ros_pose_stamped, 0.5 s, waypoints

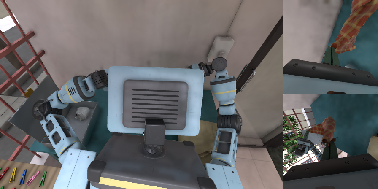R 589 -129 1032, -8 78 -62, 5 -61 -79, 2. L 564 258 1011, 75 0 -67, -66 -14 -74, 2. Base. Camera -32 17 1569, 67 8 -74, 14 -99 2
right_pose: {position: {x: 0.5895, y: -0.1288, z: 1.0319}, orientation: {x: -0.898, y: -0.037, z: 0.024, w: 0.437}}
right_gripper: {position: 0.0020}
left_pose: {position: {x: 0.5637, y: 0.2582, z: 1.0106}, orientation: {x: -0.689, y: 0.599, z: -0.307, w: 0.270}}
left_gripper: {position: 0.0022}
base: {forward: 0.0000, left: 0.0000, turn_left: 0.000}

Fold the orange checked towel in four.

right_pose: {position: {x: 0.5767, y: -0.1246, z: 1.0299}, orientation: {x: -0.881, y: 0.051, z: 0.128, w: 0.453}}
right_gripper: {position: 0.0000}
left_pose: {position: {x: 0.5567, y: 0.2935, z: 1.0246}, orientation: {x: -0.648, y: 0.633, z: -0.304, w: 0.295}}
left_gripper: {position: 0.0000}
base: {forward: -0.0001, left: 0.0003, turn_left: 0.000}
